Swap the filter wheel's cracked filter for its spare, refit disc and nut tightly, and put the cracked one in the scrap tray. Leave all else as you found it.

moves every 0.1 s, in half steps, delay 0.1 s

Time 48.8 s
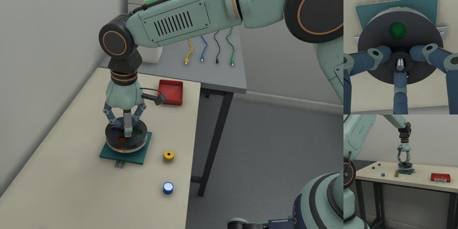C541 R482617372500600500429500430027t500478645i518510646m482510645e560525350

R500456497
R498456493
R495468475
R491478451t500515493i481488489m518490490
R487490425t500517492i479487487m520488488
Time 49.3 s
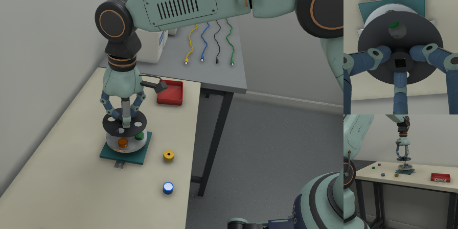C541 R481607369500600500429500430027t500478645i518510646m482510645e562522349

R484496409t500519491i476486485m523487486
R481500400t500513494i483490491m516491492
R481504400t500512495i484490492
R482520405
R486538419m516492492
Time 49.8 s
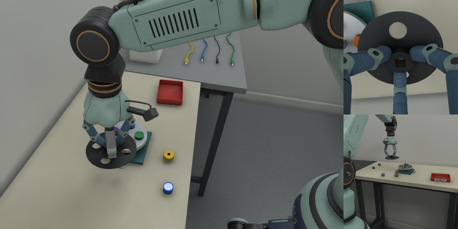C541 R477607343500600500429500430026t500478645i518511645m481510645e561522340

R491562444
R494580469i484489491
R498582490t500515493i482488489m518490490
R500574497t500517492i479486487m521489488
R500556500t500519491i477485486m523487487
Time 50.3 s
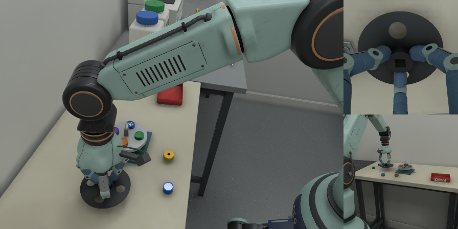C541 R475626333500600500429500430026t500478645i518510645m482510645e555528335

R502536501
R500516500t500517492i480487488m520489489
R500504500t500513494i484490491m515492492
R500500500
hold
Rt500510496i488492494m512494494
Rt500503499i496497499m504498499
R500498500t500499500i501500500m499500500
Rt500497500i502501500m498501500
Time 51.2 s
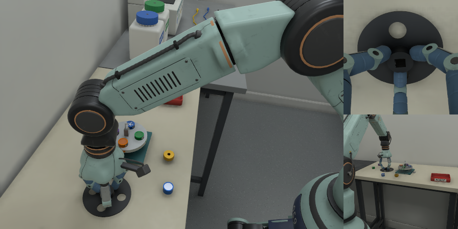C541 R475632333500600500429500430027t500478646i519511646m481510645e552531335

Rt500496500i503502500m497502500
hold
Rt500499500i503502500m498502500
Rt500499500m498502500
Ri502501500m498502500
Rt500498501m498501501
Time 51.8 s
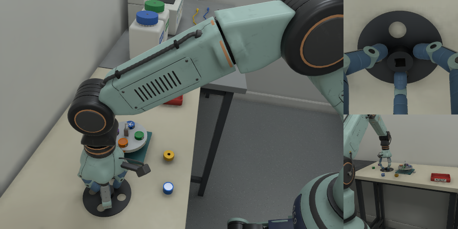C541 R475632333500600500429500430037t500473646i523513646m477513646e552531335

R500496500i501501501
R500476500500498500500m499501501
R500454500500496500500i501501500
R500432500500496500500
R500420503500494500500
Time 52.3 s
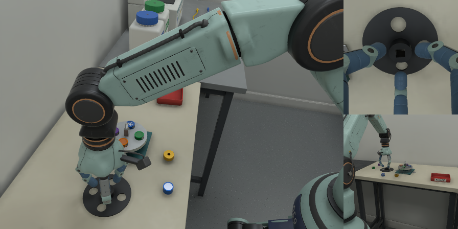C541 R475625333500600500430500428041t500471647i525514647m475514647e554529335

R503414513500492500500
R504420527500490500500
R509438546500482500500
R511456566500470500500
R516478585501466498500
